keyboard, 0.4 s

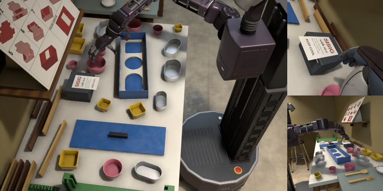R -181 1058 1034, -2 100 -6, -89 -5 -45, 81, tips 13 -17 100, 18 96 100, 3 98 99, -11 101 96, -23 98 78. Base. Camera 1196, 0 79 61, 100 0 0

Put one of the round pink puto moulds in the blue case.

> a36 f52 w33 k1 q8 j1 thumb 0 -6 -2 index 0 5 -2 middle 0 2 0
